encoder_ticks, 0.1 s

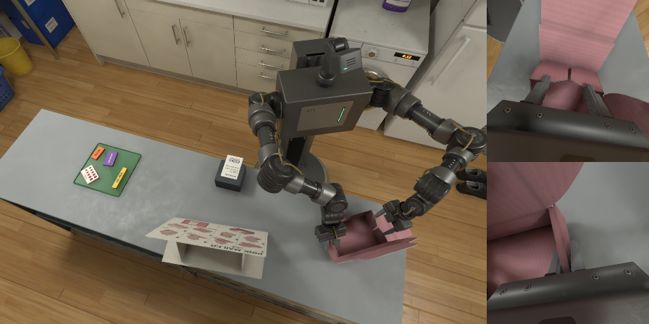R joints 108 6 -118 92 -59 -8 -13, 625 -63 36, 43 4 -90, 13 -99 2, 11. L joints 103 30 -100 92 -69 16 73, 577 159 78, 5 -30 -95, 99 14 1, 65. Torso joints 652. Base. Camera 840 -418 1261, -47 4 -88, 13 99 -2
3272,2122,703,3089,1379,1954,1904,11,3216,2390,914,3095,1263,2234,2882,65,652,0,0,2048

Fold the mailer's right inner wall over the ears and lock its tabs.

3255,2126,699,3096,1399,1919,1904,24,3204,2388,907,3091,1268,2226,2878,66,651,0,0,2048
